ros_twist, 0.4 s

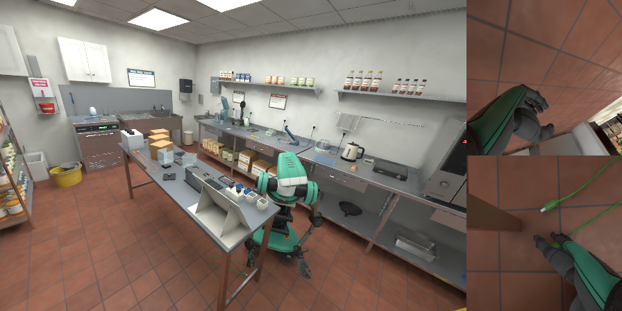R 288 -121 78, -11 79 -61, 39 -53 -75, 50, tips 69 87 87, 34 144 97, 8 160 93, -23 145 97, -50 124 82. L 393 335 213, 87 48 7, -7 -2 100, 30, tips 15 -24 124, 21 -69 125, 4 -70 125, -12 -70 122, -28 -72 109. Base. Camera 1519 -219 1679, -90 -18 -38, -24 97 9

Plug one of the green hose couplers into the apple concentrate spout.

right_twist: {linear: {x: 0.000, y: 0.000, z: 0.000}, angular: {x: 0.00, y: 0.00, z: 0.00}}
right_gripper: {position: 0.047}
right_thumb: {thumb_x: 0.000, thumb_y: 0.000, thumb_z: 0.000}
right_index: {index_x: 0.000, index_y: 0.000, index_z: 0.000}
right_middle: {middle_x: -0.004, middle_y: -0.007, middle_z: 0.009}
right_ring: {ring_x: -0.001, ring_y: 0.005, ring_z: -0.006}
right_little: {little_x: 0.000, little_y: 0.000, little_z: 0.000}
left_twist: {linear: {x: 0.000, y: 0.000, z: 0.000}, angular: {x: 0.00, y: 0.00, z: 0.00}}
left_gripper: {position: 0.030}
left_thumb: {thumb_x: 0.000, thumb_y: 0.000, thumb_z: 0.000}
left_index: {index_x: 0.000, index_y: 0.000, index_z: 0.000}
left_middle: {middle_x: 0.000, middle_y: 0.000, middle_z: 0.000}
left_ring: {ring_x: 0.000, ring_y: 0.000, ring_z: 0.000}
left_little: {little_x: 0.000, little_y: 0.000, little_z: 0.000}
cmd_vel: {linear: {x: -0.042, y: 0.013}, angular: {z: 0.038}}
